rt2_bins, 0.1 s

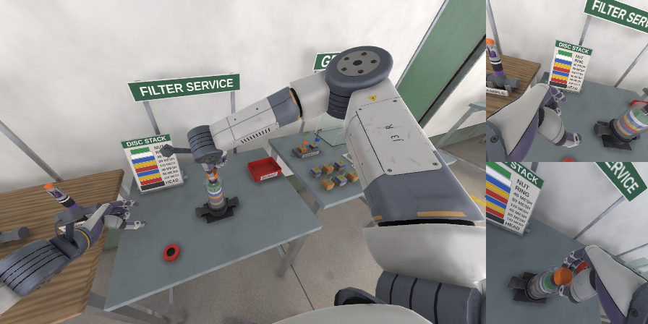R 558 -67 237, -1 0 -100, 96 -27 -1, 28, tips 14 25 124, 24 70 125, 6 68 125, -10 40 62, -21 39 56. L 508 188 191, 25 -72 -64, -94 -33 0, 50, tips 15 -2 124, 15 -92 125, 6 -43 74, -10 -40 66, -22 -39 59. Base. Camera 129 -30 650, 71 -26 -65, -34 -94 0

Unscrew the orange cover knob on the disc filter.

0 127 128 128 128 128 166 220 128 124 130 128 130 129 128 130 129 128 128 127 128 127 127 128 128 128 128 128 128 122 128 128 128 128 128 128 128 128 128 128 128 128 128 128 128 128 128 128
